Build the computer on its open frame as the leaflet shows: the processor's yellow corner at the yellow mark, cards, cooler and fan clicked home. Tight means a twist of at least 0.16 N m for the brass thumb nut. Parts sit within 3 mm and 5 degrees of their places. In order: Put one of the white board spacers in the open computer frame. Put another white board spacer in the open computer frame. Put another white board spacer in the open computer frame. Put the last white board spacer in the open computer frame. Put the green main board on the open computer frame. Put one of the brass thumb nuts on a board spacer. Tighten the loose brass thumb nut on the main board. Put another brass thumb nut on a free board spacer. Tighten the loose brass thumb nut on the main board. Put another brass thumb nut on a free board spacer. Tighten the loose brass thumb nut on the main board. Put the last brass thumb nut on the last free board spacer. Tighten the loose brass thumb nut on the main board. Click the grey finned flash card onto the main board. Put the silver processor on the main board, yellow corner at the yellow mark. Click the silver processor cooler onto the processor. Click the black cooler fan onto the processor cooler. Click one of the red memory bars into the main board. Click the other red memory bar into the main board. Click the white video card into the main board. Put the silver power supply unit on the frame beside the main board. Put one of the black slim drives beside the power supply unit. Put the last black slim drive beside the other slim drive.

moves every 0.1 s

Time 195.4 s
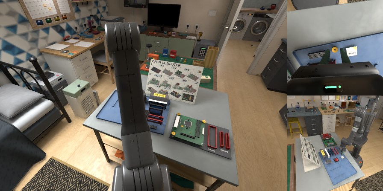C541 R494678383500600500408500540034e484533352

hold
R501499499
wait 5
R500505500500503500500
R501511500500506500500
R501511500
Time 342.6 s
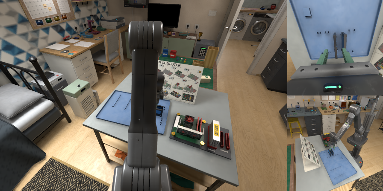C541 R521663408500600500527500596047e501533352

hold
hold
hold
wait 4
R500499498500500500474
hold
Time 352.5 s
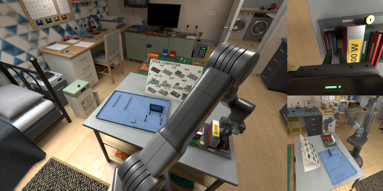C541 R618671356500600500408500539021e560543333

R499488500
R498476500
R494465503500503500500
R486460508500506500500
R471466518500512500500
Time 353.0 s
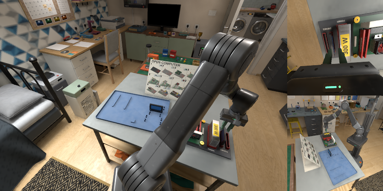C541 R614656359500600500411500545021e553536330

R456478527500519500500
R449492532500522500500
R447502533500523500500
R446506533501523500500
R445506534501523500500
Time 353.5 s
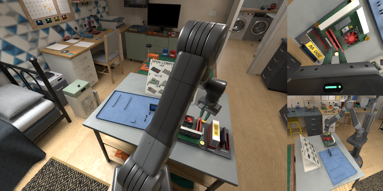C541 R586654376501600500437501578021e536529335

R445506533500524501500
R446506533500524501500
R446506534501523500500
R445506534501523500500
R445506533501524501500
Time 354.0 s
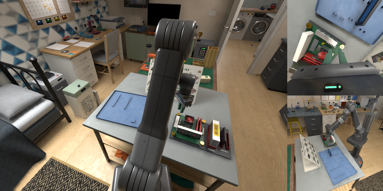C541 R556658395501600500477501597021e521530344

R446506533501524501500
R447506533501523501500
R448506532500522500500
R453505529500520500500
R460505525501518501500
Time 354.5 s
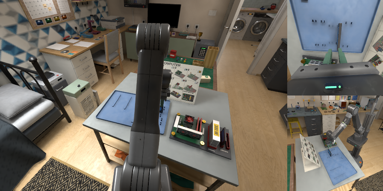C541 R529661412501600499517500598021e507534353

R472507517501513501500
R483509510501507500500
R492506504500503500500
hold
hold
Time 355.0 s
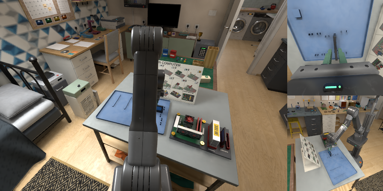C541 R523664416501600499527500596021e502537357

hold
hold
hold
R501500499
hold
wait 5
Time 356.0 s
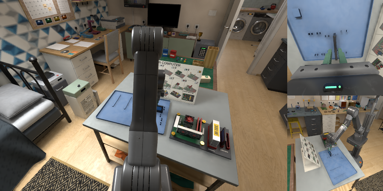C541 R523664416500600500527500596021e503537357

R500509499501501500500
R501519500
R501520500500501500500
R500515500
hold
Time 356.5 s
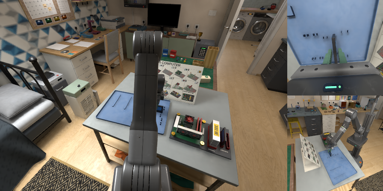C541 R523673416500600500529500596021e503541362

R500502499
R500499499
hold
R499499499500500500479
hold
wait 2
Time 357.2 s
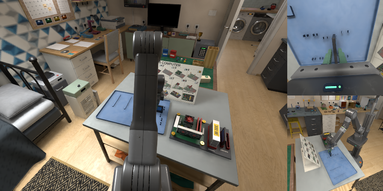C541 R523673417500600500529500596021e503542362

hold
hold
hold
hold
R500489499
R501477499
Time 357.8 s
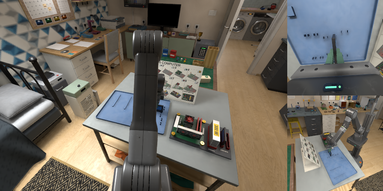C541 R523671416500600500529500596009e503541361

R503465497500499500500
R508459494500496500500
R521459486500491500500
R535464477500486500500
R545476471500482500500
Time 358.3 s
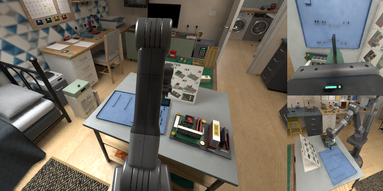C541 R535650409500600501512499599009e507530348

R550487468500480500500
R552493467500479500500
R552495466499478500500
R552495466499478499500
R553495467500479499500
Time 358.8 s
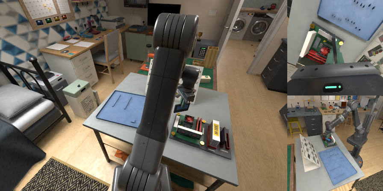C541 R563647392499600500472499596009e520526338

R553495466500479499500
R552495466500478499500
R552495467500478499500
R552495467499479499500
R552495466499479499500
